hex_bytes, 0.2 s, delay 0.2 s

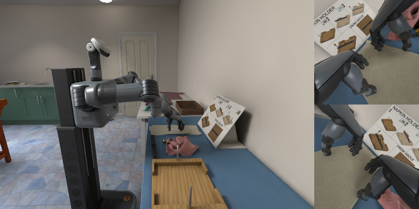R 130 457 1057, -1 100 5, 95 -1 31, 64, tips 17 6 124, 27 87 125, 6 87 125, -16 87 121. L 131 457 1176, 0 100 -5, -95 1 32, 64, tips 17 -6 124, 27 -87 125, 6 -87 125, -16 -87 121. Base. Camera 502, 0 25 97, 100 0 0

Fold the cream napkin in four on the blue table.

7F58028A38008008005558008008008008008008008008008008008007F080789380080080054C800800800800800800800800800800800800800800800
